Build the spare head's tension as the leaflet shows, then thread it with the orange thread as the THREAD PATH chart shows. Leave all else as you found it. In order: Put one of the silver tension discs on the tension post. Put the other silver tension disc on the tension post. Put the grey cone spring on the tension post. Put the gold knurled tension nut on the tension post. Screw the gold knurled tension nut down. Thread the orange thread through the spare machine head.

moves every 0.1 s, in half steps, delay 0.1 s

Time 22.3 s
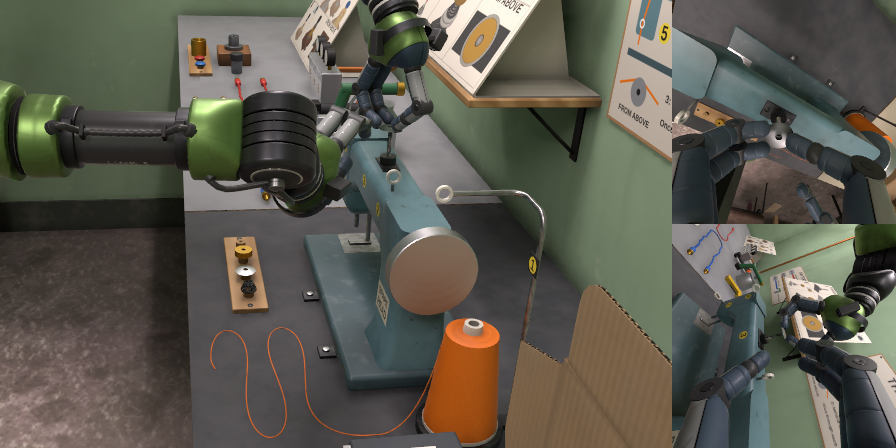C526 R509595484540505591521402496029t500476645i512523646m488523646e404567430 L523599509500600492559494419014t500510629i512479630m488480631e426547534

hold
hold
hold
hold
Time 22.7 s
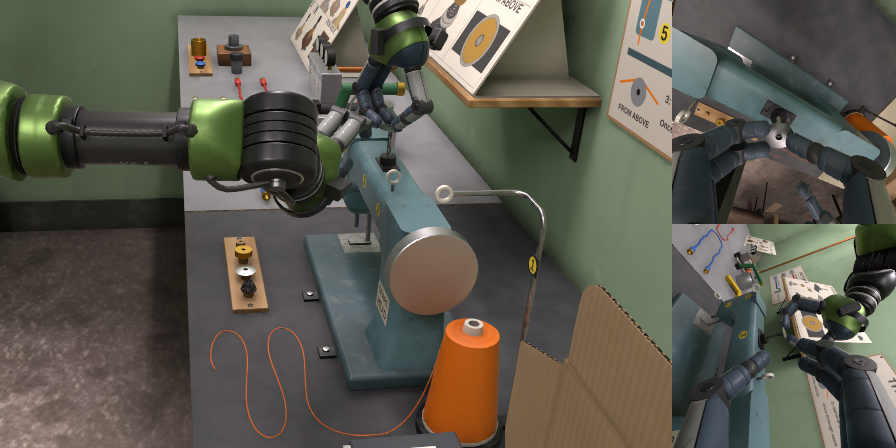C526 R509595484540505591521402496029t500476645i512523646m488523646e404568430 L523598509500600492559494419014t500510629i512479631m488480631e426547534

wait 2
L498498500
L498502500
L498506500
L496510500
L496512500
L496514500
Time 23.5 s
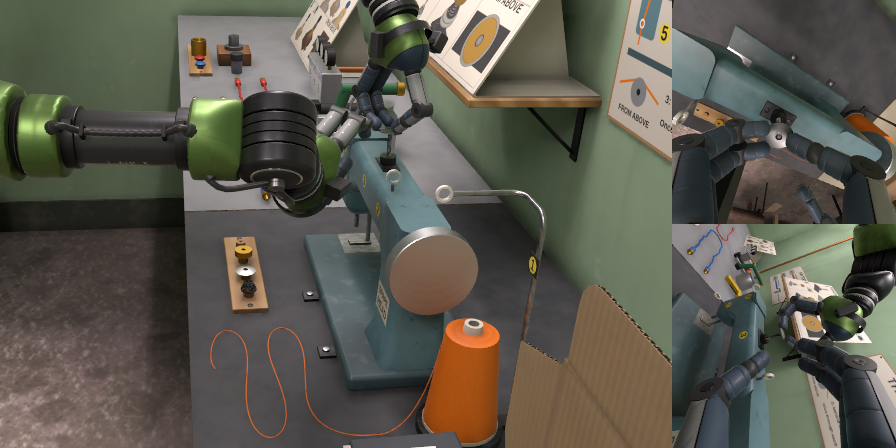C526 R509595484540505591521402496029t500476645i512523646m488523646e404567430 L523599509500600492559494419014t500510629i512479631m488480631e426547534

L496514500
L496512500
L496512500
L498512500
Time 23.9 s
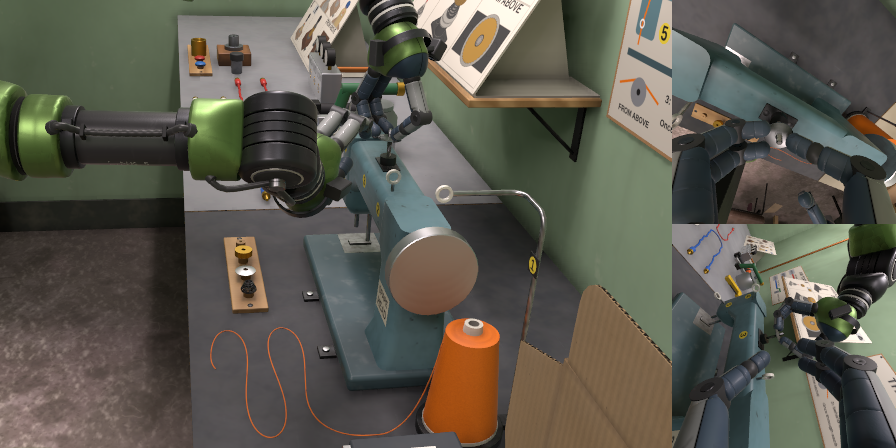C526 R509595484540505591521402496029t500476645i512523646m488523646e404567430 L523602509500600492559494419014t500510629i512479631m488480631e426547534

L498512500
L498512500
L496510500
L496512500
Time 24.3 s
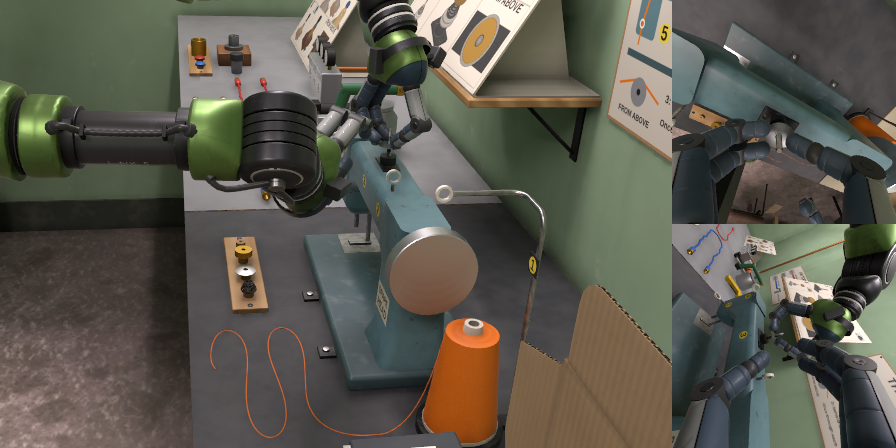C526 R509595484540505591521402496029t500476645i512523646m488523646e404567430 L523604509500600493559494419014t500510629i512479631m488480631e426547534

L496512500
L498510500
L498506500
L498504500
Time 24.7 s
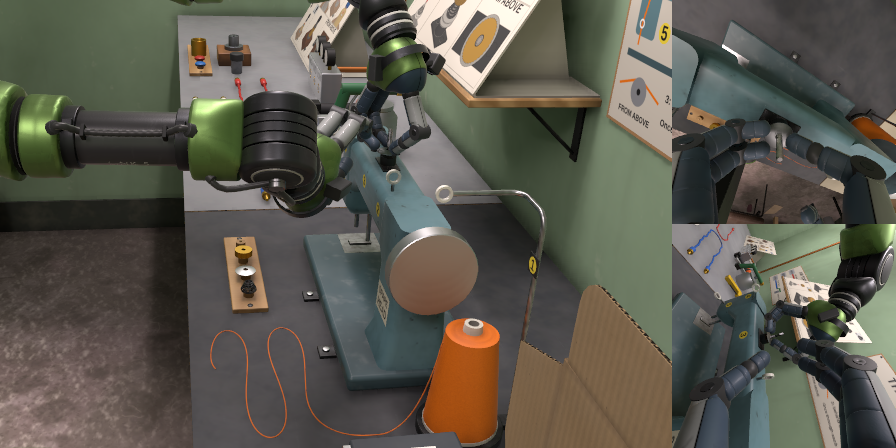C526 R509595484540505591521402496029t500476645i512523646m488523646e404567430 L523606509500600492559494419014t500510629i512479631m488480631e426547534

L496504500
hold
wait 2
Lt500498498i500503499m500503499
Lt500505500i500500499m500500499
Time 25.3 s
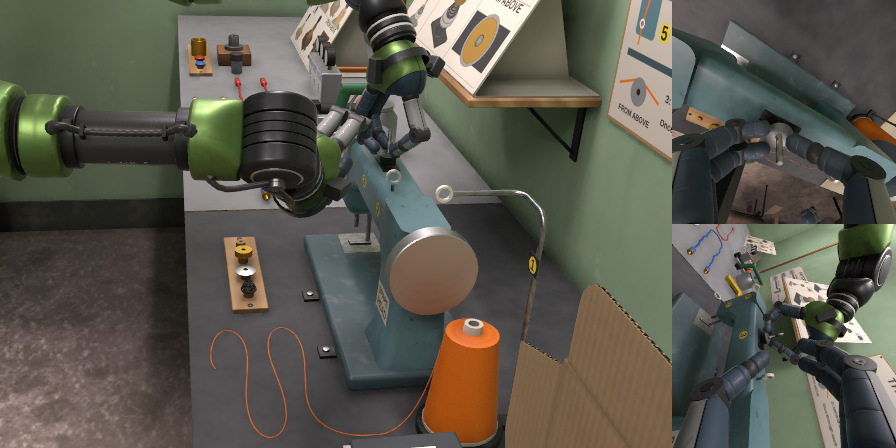C526 R509595484540505591521402496029t500476645i512523646m488523646e404567430 L523607509500600493559494419014t500510629i512479630m488480631e426547534

Lt500514500i500496500m500495500
Lt500517501i500494500m500493500
L498498500
hold
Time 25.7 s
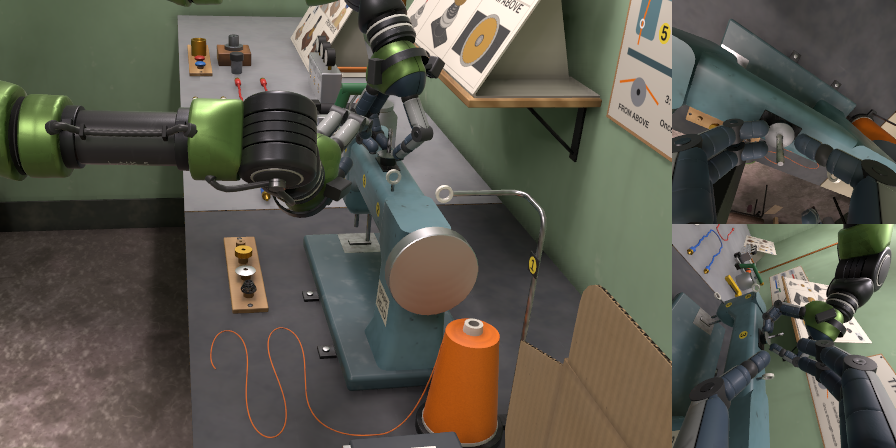C526 R509595484540505591521402496029t500476645i512523646m488523646e404567430 L523607509500600492559494419032t500524630i512475630m488475631e426547534

hold
hold
L498486502
L498458500
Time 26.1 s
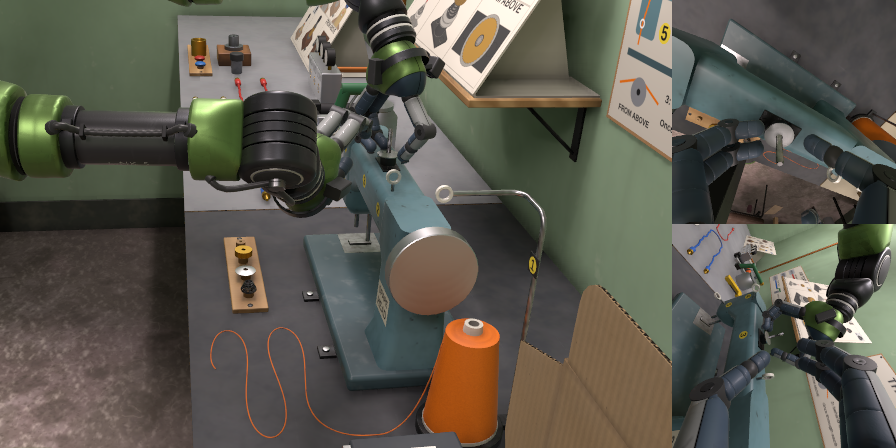C526 R509595484540505591521402496029t500476645i512523646m488523646e404567430 L523606509500600492559494419038t500528630i512473630m488473631e426547534

L496432500
L496418500
L481420506
L450430516500498500500
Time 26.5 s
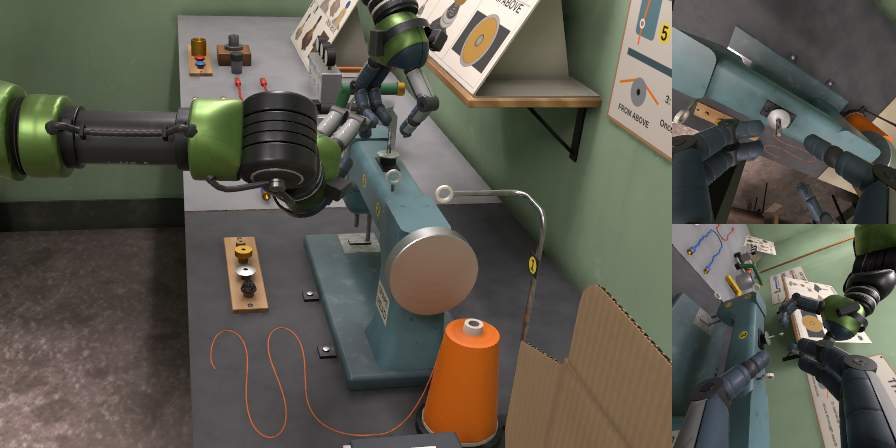C526 R509595484540505591521402496029t500476645i512523646m488523646e404567430 L523595509501600493559494419038t500528630i512473630m488473631e426547534

L414450525500496502500
L387472532500494502500
L377502531500490502500
L378538527502484502500
